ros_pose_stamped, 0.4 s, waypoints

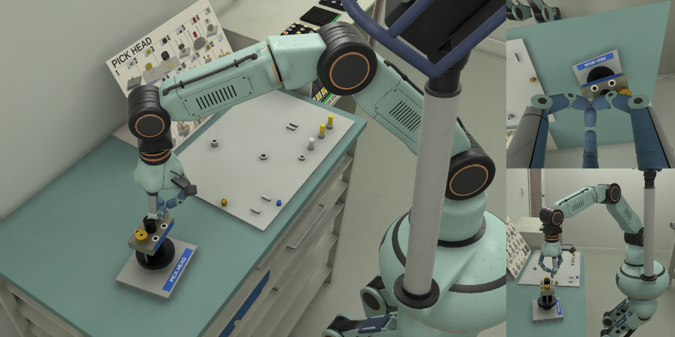R 357 471 188, -1 0 -100, 46 89 0, 7, tips 0 -12 132, 10 6 132, -10 5 133. Base. Camera -285 889 1041, 49 -52 -70, -72 -69 1
pose: {position: {x: 0.3565, y: 0.4711, z: 0.1883}, orientation: {x: -0.238, y: -0.971, z: 0.001, w: 0.003}}
gripper: {position: 0.0068}
thumb: {thumb_x: 0.0000, thumb_y: -0.0116, thumb_z: 0.1322}
index: {index_x: 0.0102, index_y: 0.0058, index_z: 0.1324}
middle: {middle_x: -0.0097, middle_y: 0.0052, middle_z: 0.1327}
base: {forward: 0.0000, left: 0.0000, turn_left: 0.000}

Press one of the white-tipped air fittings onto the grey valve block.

pose: {position: {x: 0.3564, y: 0.4786, z: 0.1737}, orientation: {x: -0.236, y: -0.972, z: -0.004, w: 0.003}}
gripper: {position: 0.0000}
thumb: {thumb_x: 0.0000, thumb_y: -0.0005, thumb_z: 0.1242}
index: {index_x: -0.0048, index_y: -0.0032, index_z: 0.1194}
middle: {middle_x: 0.0063, middle_y: -0.0038, middle_z: 0.1187}
base: {forward: -0.0001, left: 0.0004, turn_left: 0.000}
